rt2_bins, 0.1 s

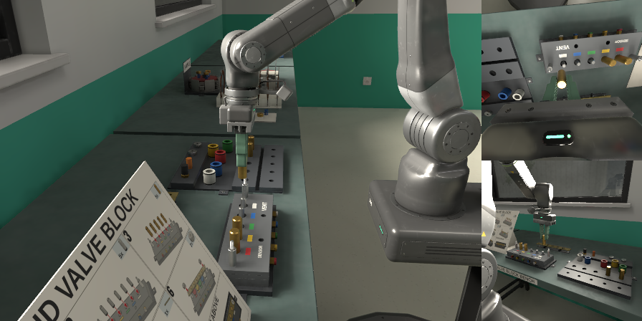R 490 92 970, 0 7 -100, 1 100 7, 17. Base. Camera 413 902 1316, 9 -91 -40, -100 -9 -1

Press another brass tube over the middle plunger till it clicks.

0 128 147 124 129 128 128 254 128 128 128
